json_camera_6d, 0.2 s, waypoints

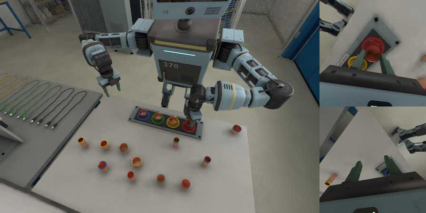R -275 -88 846, 1 65 76, 73 -52 44, 65. L 169 82 802, -1 66 75, 21 74 -64, 43. Base. Camera 727, 0 -66 -75
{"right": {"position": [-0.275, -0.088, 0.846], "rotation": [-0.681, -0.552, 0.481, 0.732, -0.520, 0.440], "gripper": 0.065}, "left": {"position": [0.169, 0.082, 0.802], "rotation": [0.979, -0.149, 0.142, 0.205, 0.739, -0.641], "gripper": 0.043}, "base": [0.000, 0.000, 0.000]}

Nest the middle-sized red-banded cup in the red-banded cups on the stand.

{"right": {"position": [-0.275, -0.088, 0.846], "rotation": [-0.684, -0.550, 0.479, 0.730, -0.521, 0.442], "gripper": 0.065}, "left": {"position": [0.169, 0.087, 0.808], "rotation": [0.979, -0.147, 0.142, 0.204, 0.737, -0.644], "gripper": 0.032}, "base": [0.000, 0.000, 0.000]}
